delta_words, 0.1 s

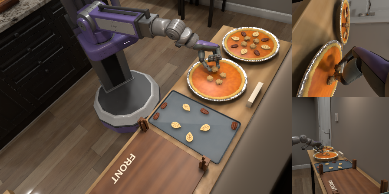R 188 641 589, 23 67 -71, 95 0 31, 8, tips 15 28 122, 15 65 122, 7 35 82, -8 31 74, -18 31 66. Base. Camera 1543, -14 80 58, 99 17 0

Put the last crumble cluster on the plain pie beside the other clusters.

R down 13 tipaway 0 close 8t500503499i500497499m500500500r500500500l500500501 B500500500
